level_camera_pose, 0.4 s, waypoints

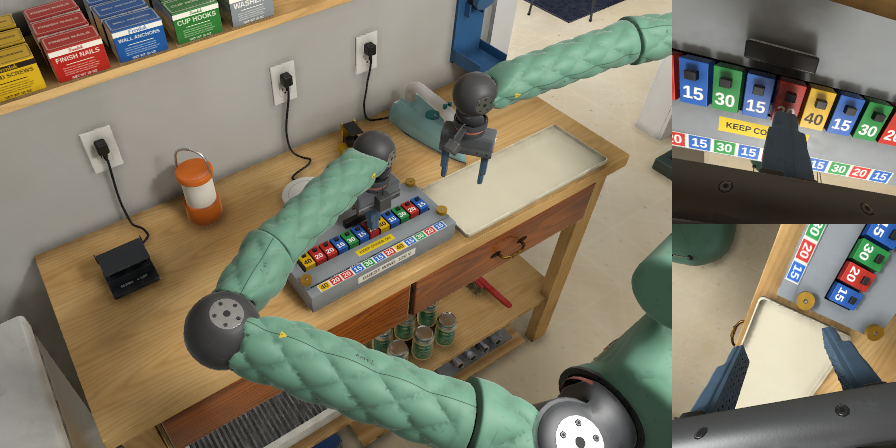R 254 884 1002, 0 100 0, -94 0 34, 70. L 52 974 943, 0 100 0, 84 0 54, 0. Base. Camera 1066, -2 72 70, 100 3 0
R563721501500600500406500534070 L513744486500600500584500554000 B500500500

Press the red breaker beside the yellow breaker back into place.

R563721501500600499406500534070 L513744486500600500584500555000
